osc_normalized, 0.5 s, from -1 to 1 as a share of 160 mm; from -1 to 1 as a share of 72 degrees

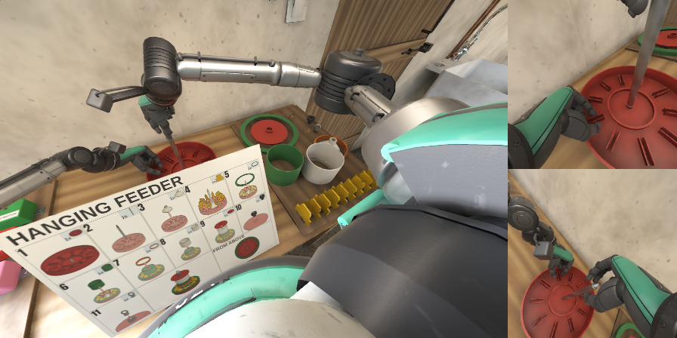R 522 -28 199, 3 1 -100, 97 25 3, 24, tips 15 29 124, 24 66 125, 6 71 125, -10 40 62, -21 40 57. L 568 46 28, -22 -36 -91, -87 48 2, 5, tips 15 -32 124, 15 -61 125, 6 -43 74, -10 -40 66, -22 -39 60. Base. Head -31 50. Camera 88 -40 518, 50 -33 -80, -52 -85 3

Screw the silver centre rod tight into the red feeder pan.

[0.014, -0.021, -0.008, -0.004, -0.004, 0.704, 0.54, 0.000, 0.000, 0.000, 0.000, 0.000, 0.000, 0.000, -0.030, 0.000, 0.001, -0.002, 0.017, -0.003, 0.001, 0.007, 0.000, 0.000, 0.000, 0.000, 0.000, 0.000, 0.89, 0.000, 0.000, 0.000, 0.000, 0.000, 0.000, 0.000, 0.000, 0.000, 0.000, 0.000, 0.000, 0.000, 0.000, 0.000, 0.000, 0.000, 0.000, 0.000, 0.000]
